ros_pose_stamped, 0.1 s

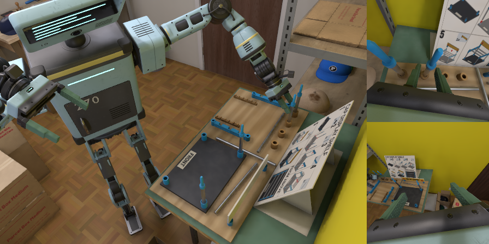R 447 -101 510, 61 56 -57, 70 -71 5, 110. L 419 711 112, 68 20 -70, 29 -96 0, 35. Base. Camera 1010 -37 937, -66 27 -70, 47 88 -10
right_pose: {position: {x: 0.4468, y: -0.1006, z: 0.5096}, orientation: {x: -0.814, y: -0.347, z: -0.439, w: 0.155}}
right_gripper: {position: 0.1100}
left_pose: {position: {x: 0.4186, y: 0.7107, z: 0.1118}, orientation: {x: -0.914, y: -0.133, z: -0.380, w: 0.057}}
left_gripper: {position: 0.0349}
base: {forward: 0.0000, left: 0.0000, turn_left: 0.000}

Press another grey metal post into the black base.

right_pose: {position: {x: 0.4469, y: -0.1005, z: 0.5097}, orientation: {x: -0.814, y: -0.347, z: -0.439, w: 0.155}}
left_pose: {position: {x: 0.4313, y: 0.7151, z: 0.0998}, orientation: {x: -0.913, y: -0.133, z: -0.381, w: 0.057}}
